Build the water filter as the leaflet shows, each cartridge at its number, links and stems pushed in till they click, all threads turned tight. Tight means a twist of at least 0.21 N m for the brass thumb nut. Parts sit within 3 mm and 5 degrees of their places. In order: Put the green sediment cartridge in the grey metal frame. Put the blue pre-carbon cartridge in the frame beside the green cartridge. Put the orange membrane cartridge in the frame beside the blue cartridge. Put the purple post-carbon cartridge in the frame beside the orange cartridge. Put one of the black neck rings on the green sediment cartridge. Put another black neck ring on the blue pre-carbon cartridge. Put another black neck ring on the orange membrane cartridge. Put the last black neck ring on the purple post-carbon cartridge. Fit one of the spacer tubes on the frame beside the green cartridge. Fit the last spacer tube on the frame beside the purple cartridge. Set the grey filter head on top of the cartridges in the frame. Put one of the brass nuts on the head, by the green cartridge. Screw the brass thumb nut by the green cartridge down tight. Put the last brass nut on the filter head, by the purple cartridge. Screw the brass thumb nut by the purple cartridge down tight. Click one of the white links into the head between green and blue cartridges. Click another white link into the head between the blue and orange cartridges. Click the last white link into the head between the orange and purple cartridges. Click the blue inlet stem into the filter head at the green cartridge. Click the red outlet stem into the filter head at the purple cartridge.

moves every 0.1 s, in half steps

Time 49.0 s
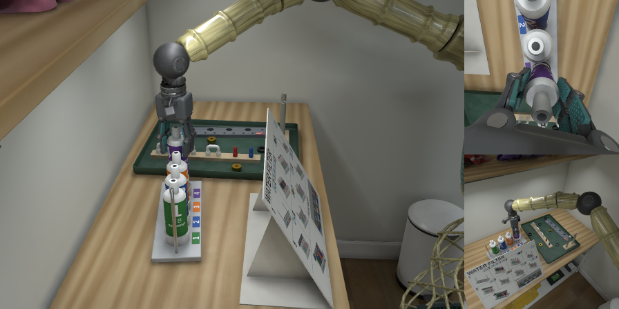C528 R466646532501600500405501532050e563551593

R502514500500500502500
R502520500
R502522500
R502526498
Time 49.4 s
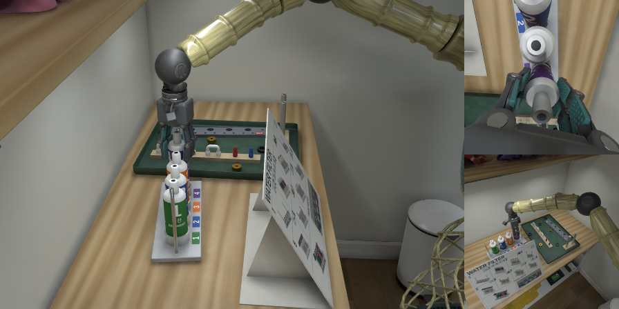C528 R467650532500600500405500532050e562552593

R500530500
R500526500
R500516500
hold
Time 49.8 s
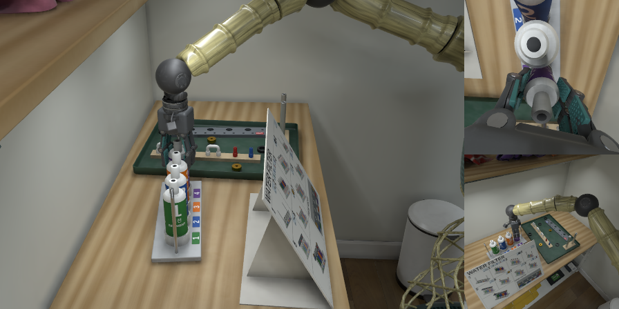C528 R467656532500600500405500532050e561555593

hold
R500502500500500500516
hold
hold
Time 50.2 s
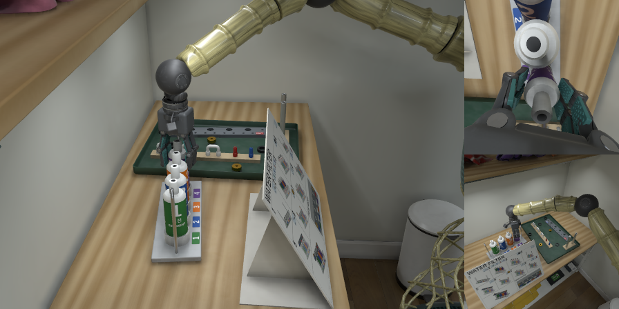C528 R467656532500600500405500532066e561555593

hold
R502498500
R500486500
R500470500
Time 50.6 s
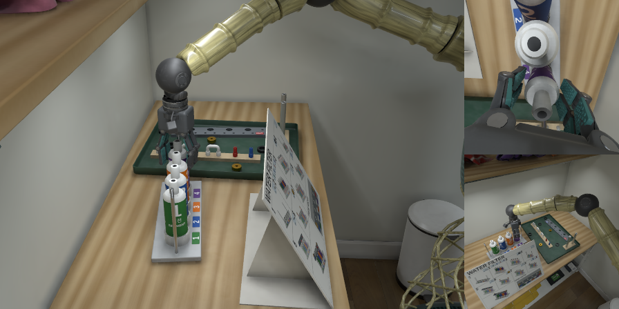C528 R466654532500600500405500532066e561554593

R502444500e509478506
R502422500e514470507
R500410500e517464503
R498410502500500500488e516464501
